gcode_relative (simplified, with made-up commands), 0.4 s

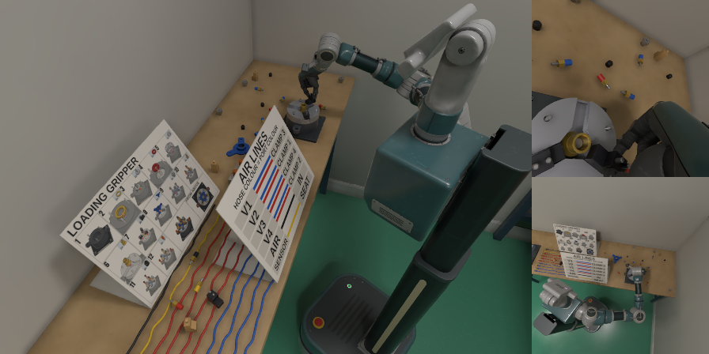R 566 -285 131, -22 -11 -97, 97 -7 -22, 7, tips 15 31 124, 15 61 125, 7 45 63, -10 42 56, -22 42 51. Base. Camera -91 647 884, 47 -49 -73, -72 -69 0

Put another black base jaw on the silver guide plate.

G91 G1 X1.0 Y1.2 Z-7.0 A-7.9 B2.1 C3.9 S0.0
